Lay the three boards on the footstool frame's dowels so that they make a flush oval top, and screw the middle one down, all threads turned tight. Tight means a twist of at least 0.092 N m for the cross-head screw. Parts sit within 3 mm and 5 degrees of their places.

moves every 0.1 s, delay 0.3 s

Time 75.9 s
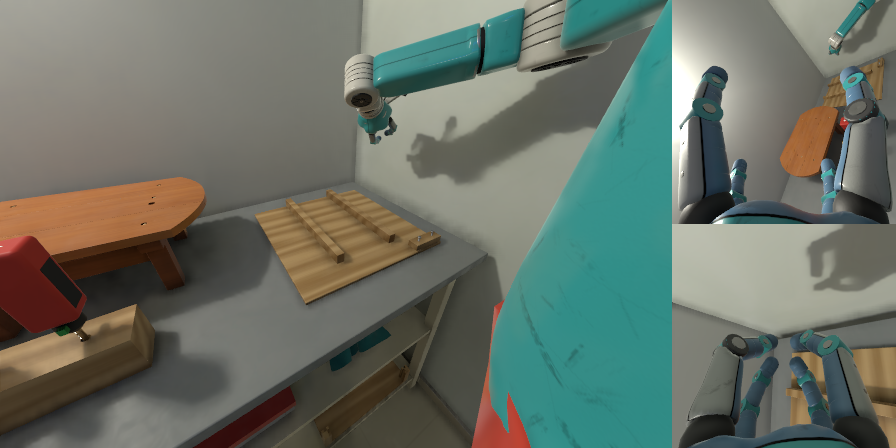C532 R529527421535553577472585455022t500482623i518500623m500517623r483500623e575482349 L372448224536508593593495465126t500573623i573500623m500427623r427500623e391500149 E451531

hold
R498499499 B489456501
L502498496 B476456511
B461459500
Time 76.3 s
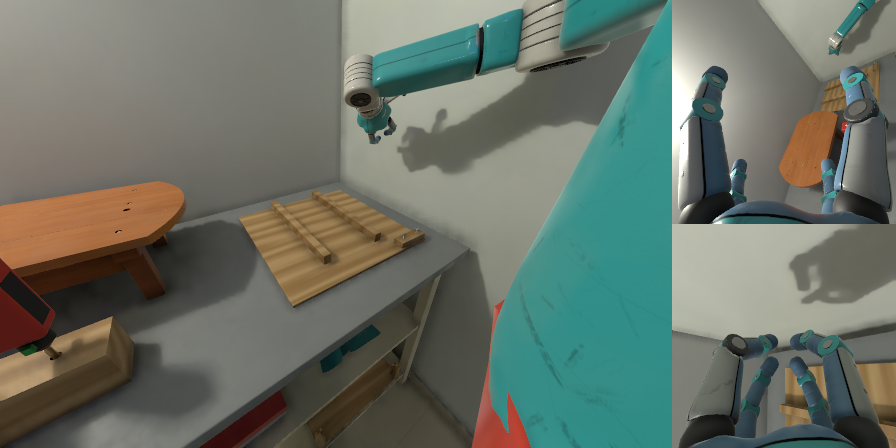C532 R529526421535553577472585455022t500482623i518500623m500517623r483500623e575482349 L372448224536508593593495465126t500573623i573500623m500427623r427500623e391500149 E451531

B450462500
B443463507
R499499499 B438465512
B436467513
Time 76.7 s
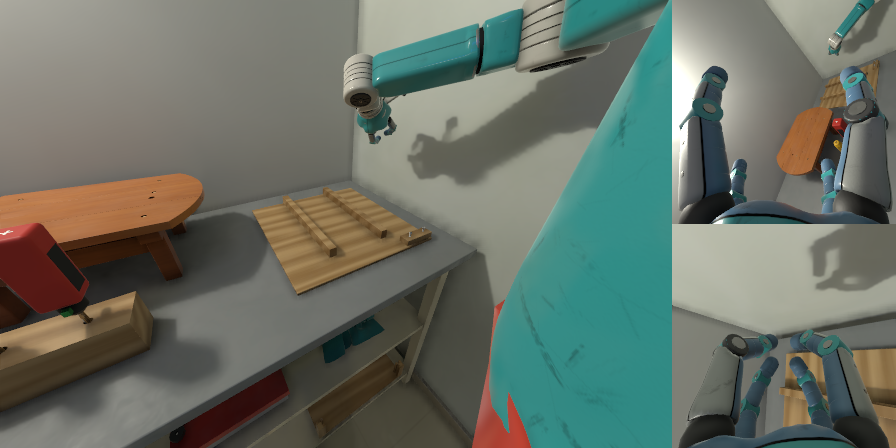C532 R529526421535553577472585455022t500482623i518500623m500517623r483500623e574482351 L372448223536508593593495465126t500573623i573500623m500427623r427500623e389500152 E451531

B438469512
B444471509
B455473503
B466474497
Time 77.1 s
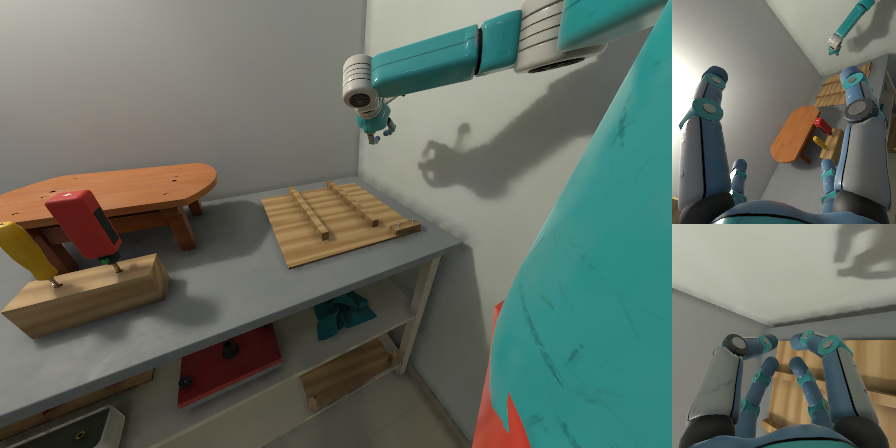C532 R529526421535553578472585455022t500482623i518500623m500517623r483500623e574483351 L372448223536508593593495465126t500573623i573500623m500427623r427500623e387500153 E451531

B480474489
hold
R500500502
hold
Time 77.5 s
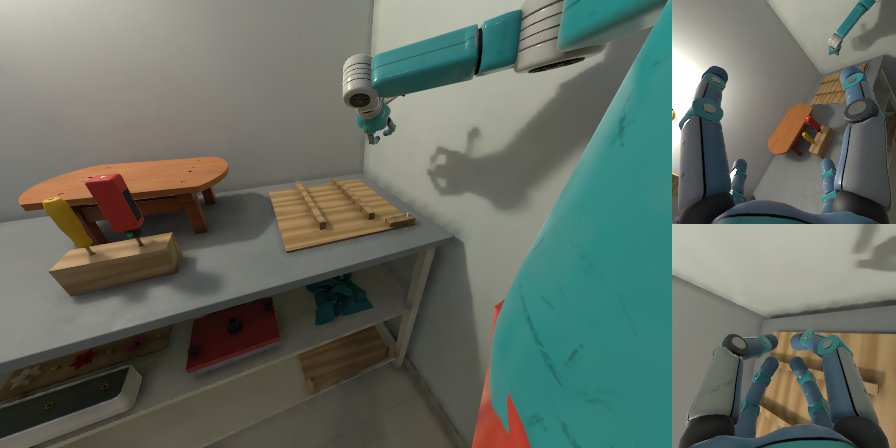C532 R529526421535553578472585455022t500482623i518500623m500517623r483500623e574483350 L372448223535508593593495465126t500573623i573500623m500427623r427500623e390500150 E451531

hold
R501497497
hold
hold
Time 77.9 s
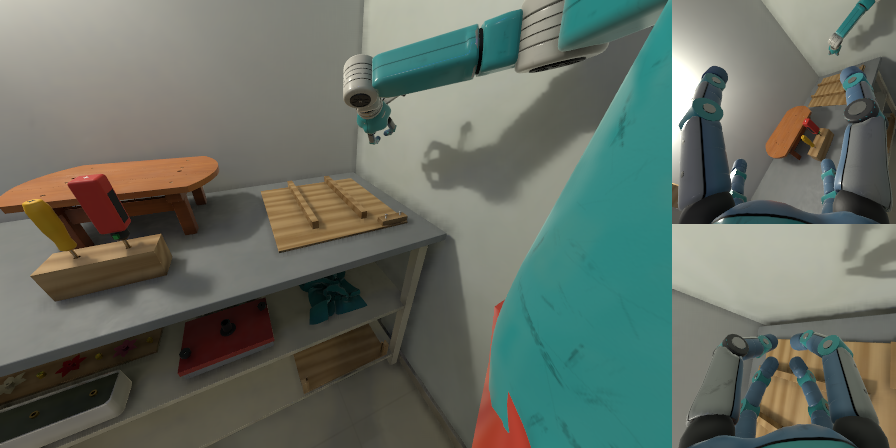C532 R529526421535553578472585455022t500482623i518500623m500517623r483500623e575482349 L372448223536508593593495465126t500573623i573500623m500427623r427500623e391500149 E451531

hold
hold
R501504502495500503500 B500500500
R502511506489500505500
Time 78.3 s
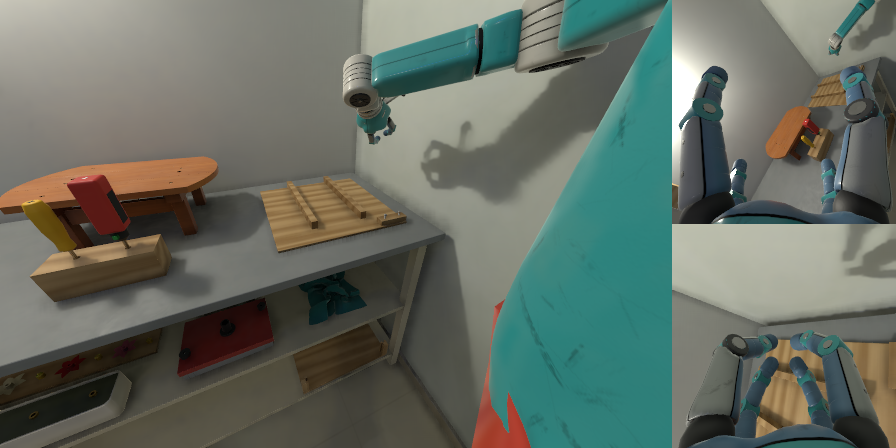C532 R529526421535553578472585455022t500482623i518500623m500517623r483500623e575483350 L372448223536508593593495465126t500573623i573500623m500427623r427500623e391500149 E451531

R502518506484500507500
R504522501481500509500
R507524495479501510500
R505527491479501511500
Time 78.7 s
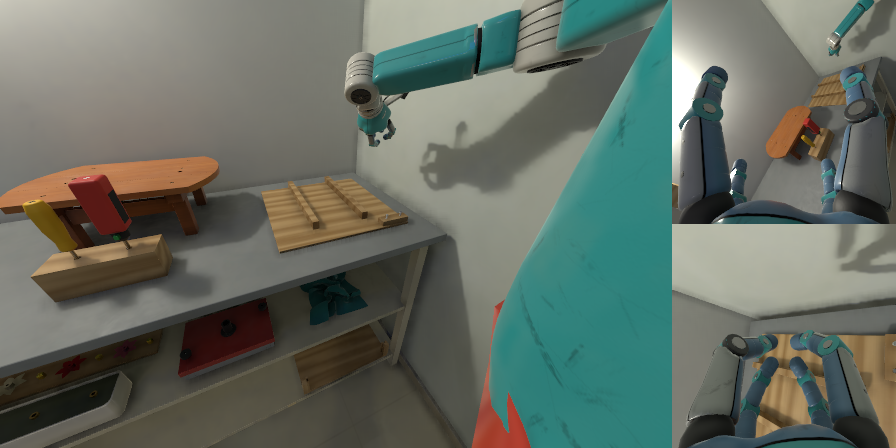C532 R529532423531566569467575443022t500482623i518500623m500517623r483500623e575483349 L372448223536508593593494465126t500573623i573500623m500427623r427500623e391500149 E451531

R505531485479500511500
R507532480478500510500
R509531476479500509500
R508531474480500509500
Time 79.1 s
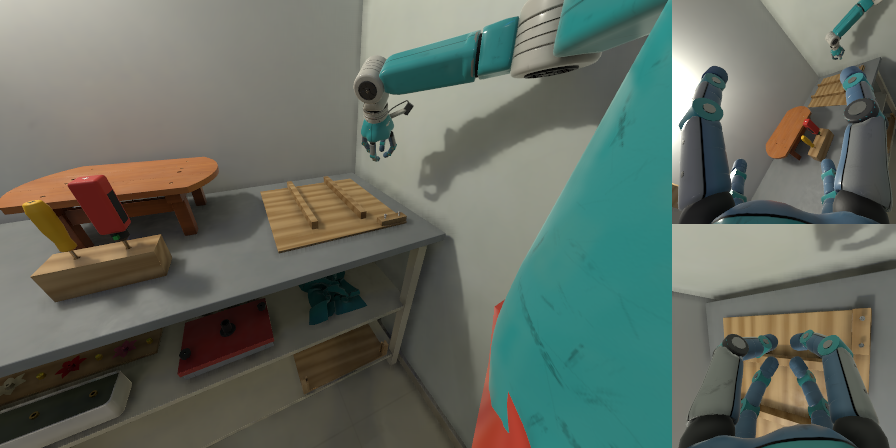C532 R531545419519588543457547423022t500482623i518500623m500517623r483500623e575485349 L372448223536508593593495465126t500573623i573500623m500427623r427500623e391500149 E451531

R507528475482501509500
R507524476485501508500
R506520479488500506500
R505515484491500504500
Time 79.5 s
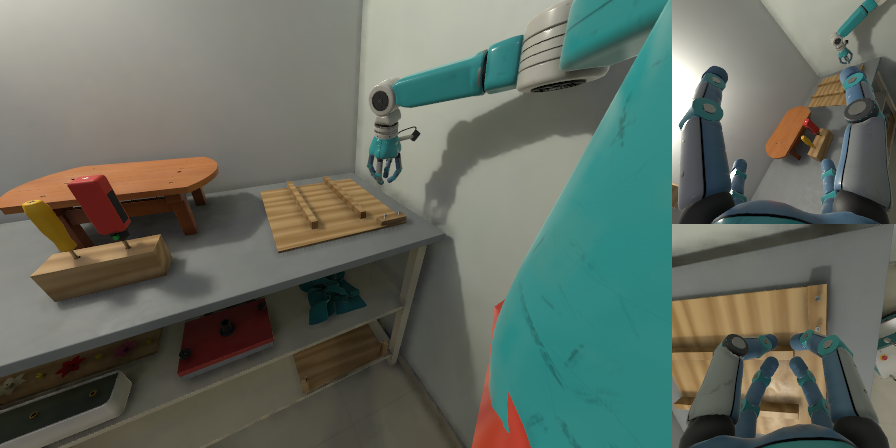C532 R534560408507599514452516414022t500482623i518500623m500517623r483500623e578490347 L372448223536508593593495465126t500573623i573500623m500427623r427500623e391500149 E451531

R503508491495500502500
R501502497498500501500
R501499499
hold
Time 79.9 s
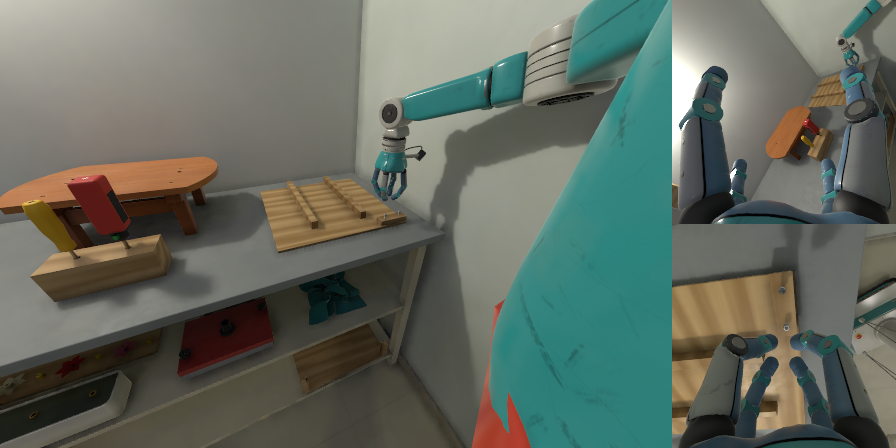C532 R536567400500600501451501413022t500482623i518500623m500517623r483500623e580493346 L372448223536508593593495465126t500573623i573500623m500427623r427500623e391500149 E451531

R501500500
R501507500
R501515500
R501520500
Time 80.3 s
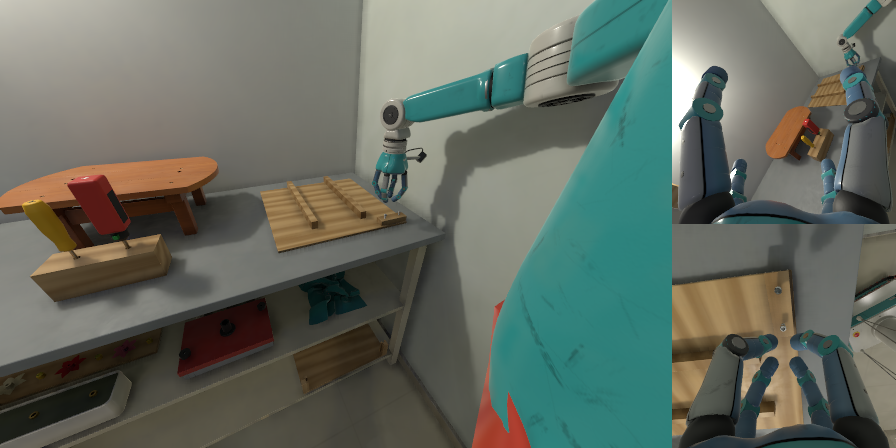C532 R536567400500600500451500413022t500482623i518500623m500517623r483500623e580494346 L372448223536508593593495465126t500573623i573500623m500427623r427500623e391500149 E451531

R501521500
R501518500
R501515500
R500511499
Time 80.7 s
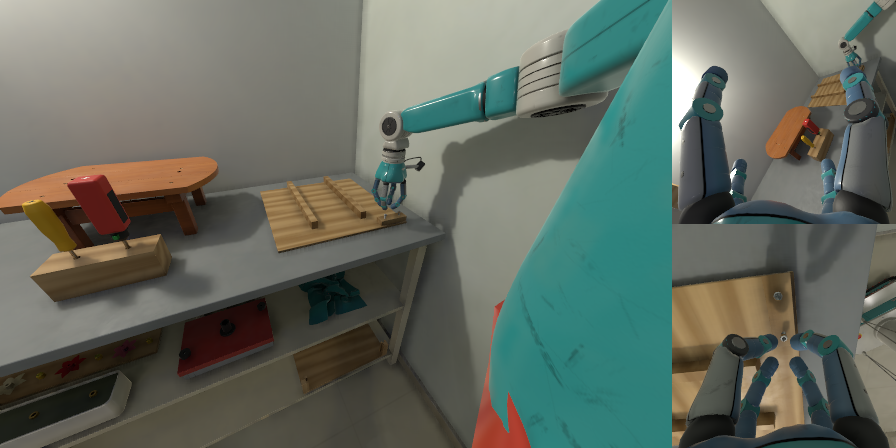C532 R536576400500600500452500413022t500482623i518500623m500517623r483500623e577498345 L372448223536508593593495465126t500573623i573500623m500427623r427500623e391500149 E451531

R500508499
hold
R501500500
hold
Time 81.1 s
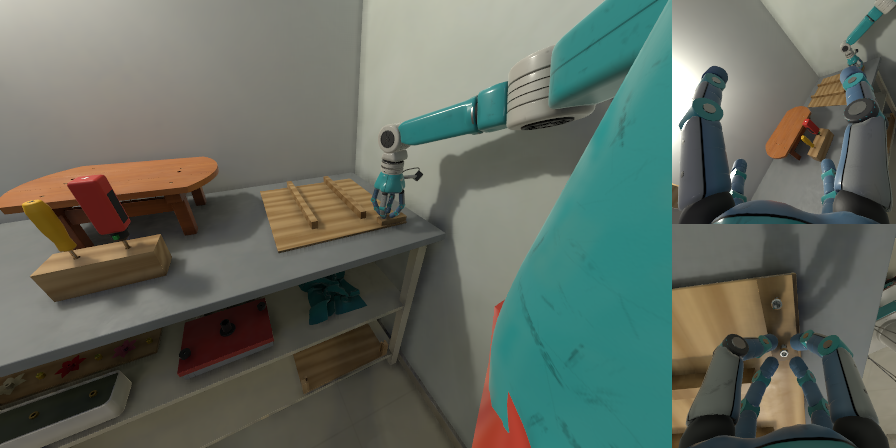C532 R536582400500600500452500413022t500482623i518500623m500517623r483500623e575502345 L372448223536508593593495465126t500573623i573500623m500427623r427500623e391500149 E451531

hold
Rt500504500i496500500m500496500r504500500
Rt500505500i495500500m500495500r505500500
Rt500505500m500495500
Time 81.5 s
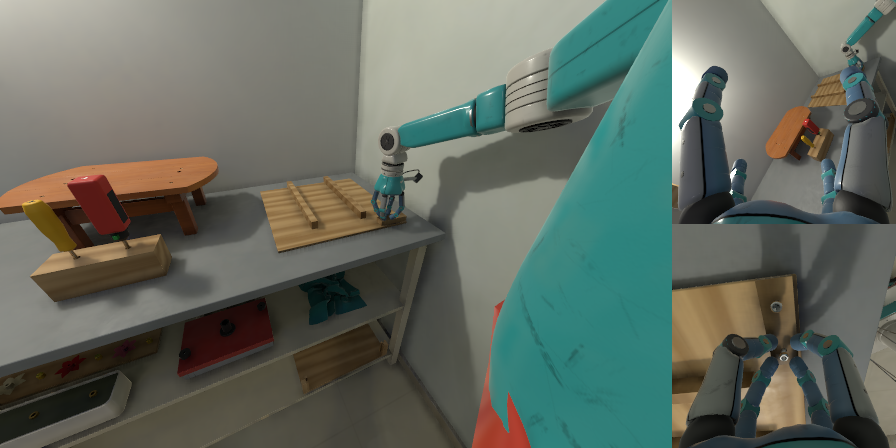C532 R537582401500600500451500413022t500482623i518500623m500517623r483500623e575502345 L372448223536508593593495465126t500573623i573500623m500427623r427500623e391500149 E451531

Rt500505500i495500500m500494500r505500500
Rt500505500i495500500m500494500r505500500
Rt500505500i495500500m500494500r505500500
Rt500505500i495500500m500494500r505500500
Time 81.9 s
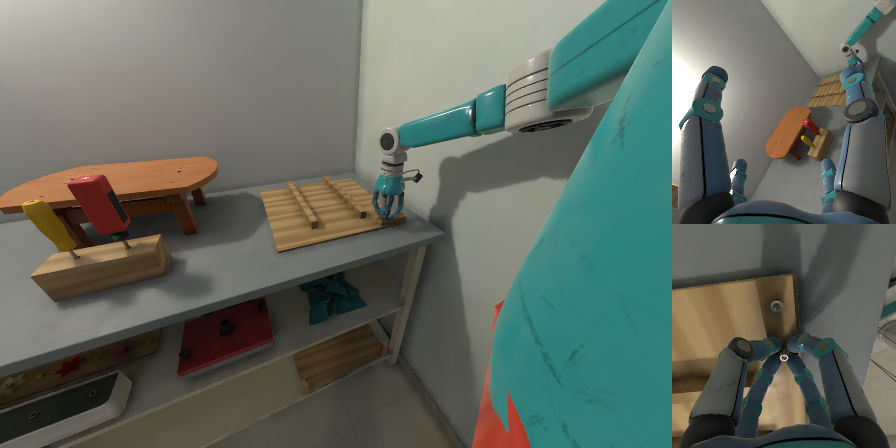C532 R536582400500600500451500413012t500488623i513500623m500513623r487500623e575502345 L372448223536508593593495465126t500573623i573500623m500427623r427500623e391500149 E451531

Rt500500499i494500500m500499499r502500500
Rt500504497i495500497m500493496r505500497
Rt500507496i490500494m500488493r510500494
Rt500511495i486500491m500484491r515500491
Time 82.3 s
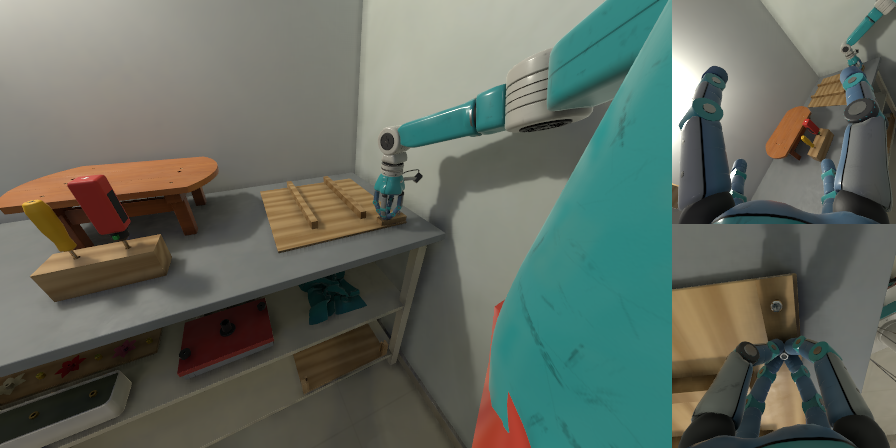C532 R536582401500600500451500413005t500491624i510500624m500510625r490500624e575502345 L372448223536508593593495465126t500573623i573500623m500427623r427500623e391500149 E451531

Ri488500493
Ri489500494m500487493
Ri490500494
Rt500508495
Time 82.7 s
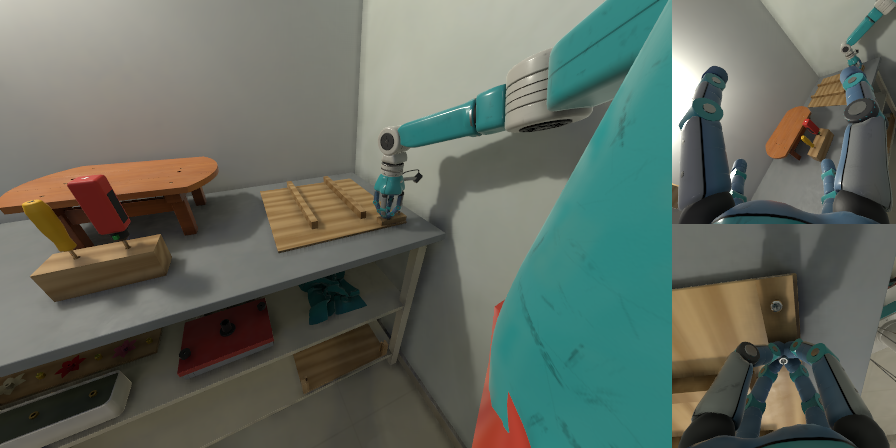C532 R536582401500600500451500413000t500494623i505500622m500506622r493500622e575502345 L372448223536508593593495465126t500573623i573500623m500427623r427500623e391500149 E451531

Rm500487492
hold
R500497500
R499486500
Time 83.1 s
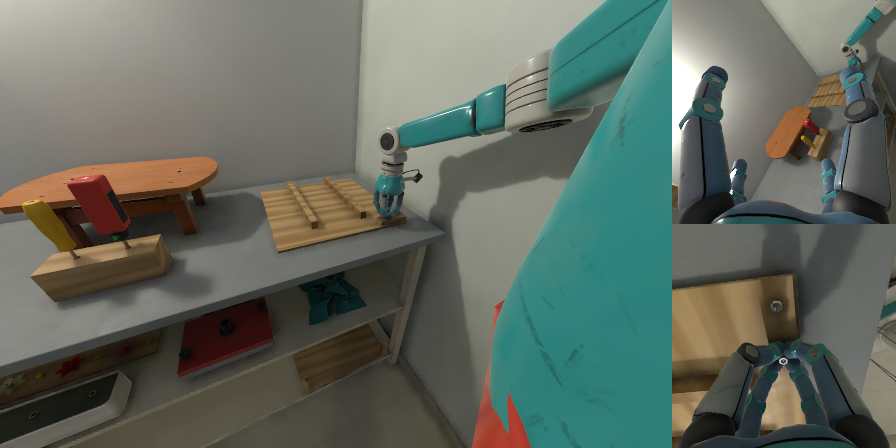C532 R536582400500600500451500413000t500494622i506500622m500506623r493500622e575502345 L372448223536508593593495465126t500573623i573500623m500427623r427500623e391500149 E451531

R496473499
R488464499
R480460499
R474458499
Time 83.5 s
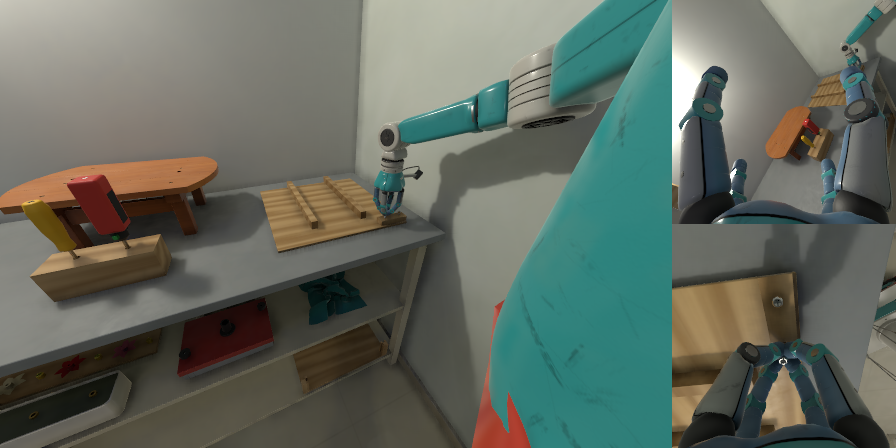C532 R536578401500600500451500413000t500494622i505500622m500506623r493500622e576501345 L372448223536508593593495465126t500573623i573500623m500427623r427500623e391500149 E451531

R471458499
R469458499
R469459499
R470461499500499500500i491500495r512500493e480484508
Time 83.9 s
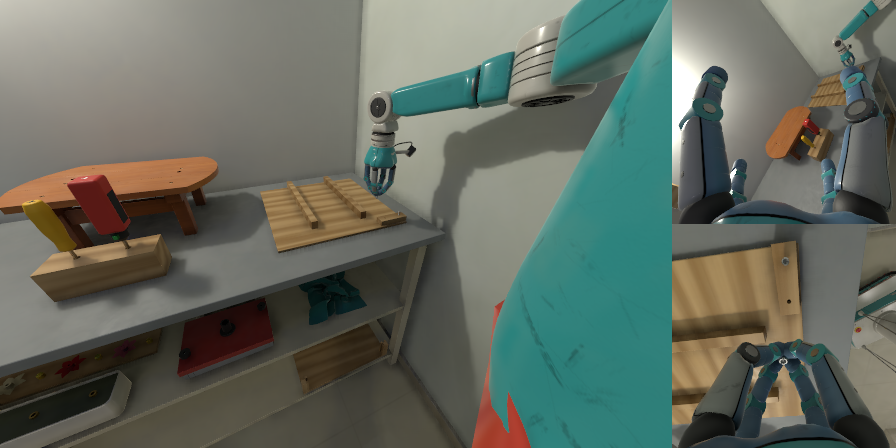C532 R525559400500600500451500413000t500494622i505500622m500506623r493500622e574492348 L372448223536508593593495465126t500573623i573500623m500427623r427500623e391500149 E451531

R472464499e478486508
R476469499
R479475499
R488484500
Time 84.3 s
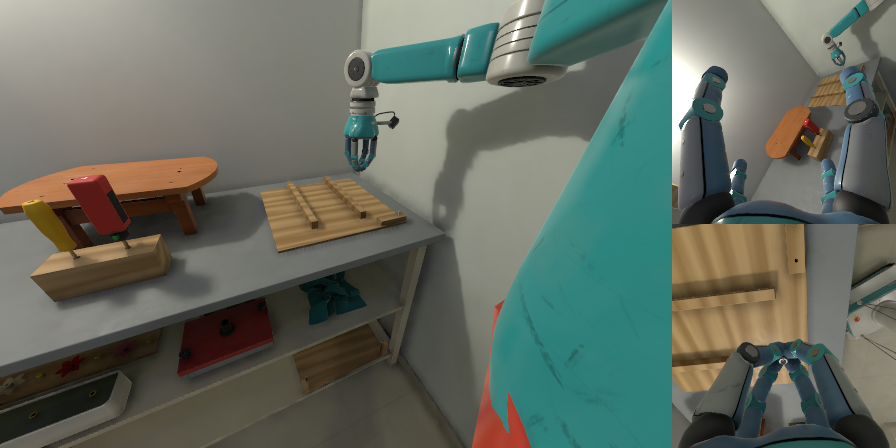C532 R513543400500600501452500412000t500494622i505500622m500506623r493500622e568487351 L372448223536508593593495465126t500573623i573500623m500427623r427500623e391500149 E451531

hold
hold
hold
B501500501
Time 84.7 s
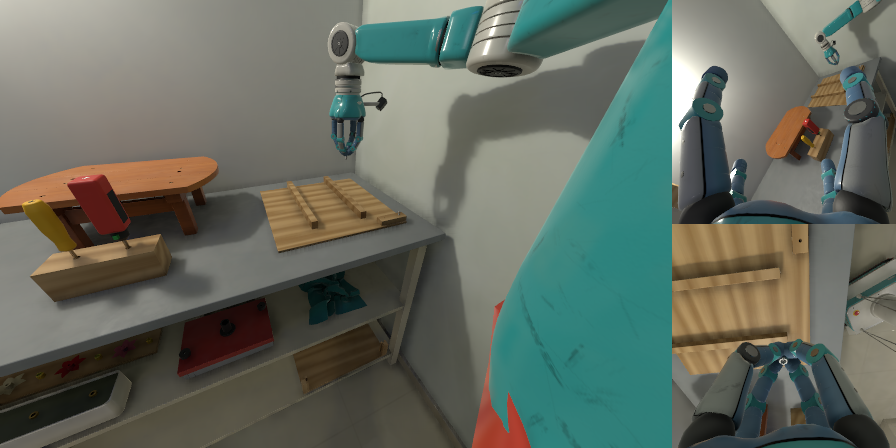C532 R505535400500600500452500412000t500494622i506500622m500506623r493500622e561484352 L372448223536508593593495465126t500573623i573500623m500427623r427500623e391500149 E451531

B507500508
B519500522
R498500501 L498500501 B531501541
R495501501t500509494i492500495 B542502557
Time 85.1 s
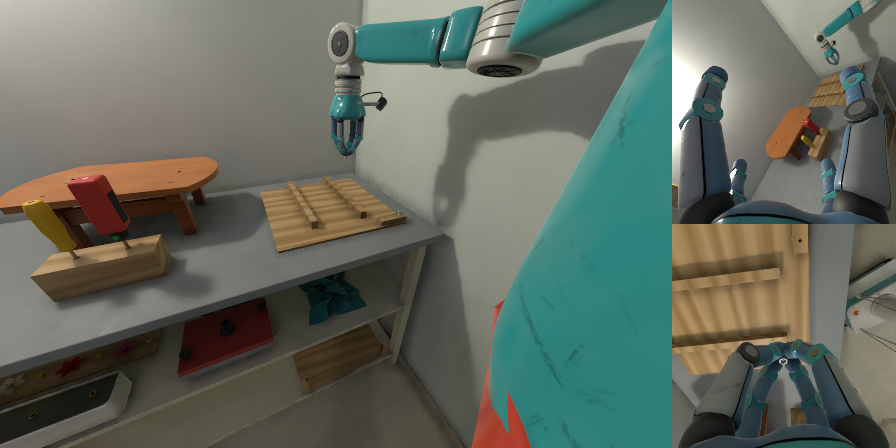C532 R505535400500600500452500412000t500494622i506500622m500506623r493500622e560484353 L372448223536508593593495465126t500573623i573500623m500427623r427500623e390500150 E451531

L498500499 B552504569
R498499500500499499500 B557506574
B559507571
B559509562
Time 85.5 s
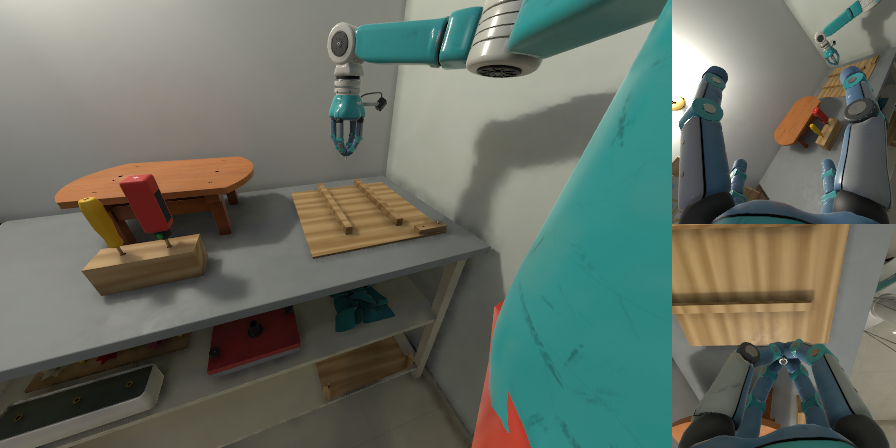C532 R505535400499600500452500412000t500494622i506500622m500506623r493500622e560484352 L372448223536508593593495465126t500573623i573500623m500427623r427500623e391500149 E451531

B554511548
Rt500509495m499486491 B545512530
R504498499 B534513515
R507497498500501501500 L505497498 B523514500
